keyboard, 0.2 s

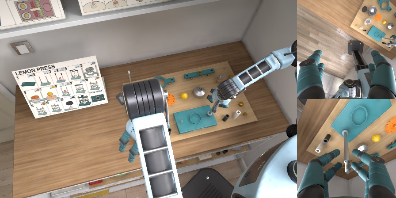R 348 993 509, 11 96 26, -86 -4 51, 27, tips 19 -22 130, 19 21 131, -19 20 131, -19 -19 130. L -9 579 186, 0 100 0, 73 0 69, 112, tips 19 66 131, 19 -66 131, -19 -66 131, -19 66 131. Base. Camera 2047, 0 89 46, 100 0 0

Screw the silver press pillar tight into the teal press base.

R> k4 j2 x4 thumb 0 2 1 index 0 -3 0 middle 0 -1 1 ring 0 2 0
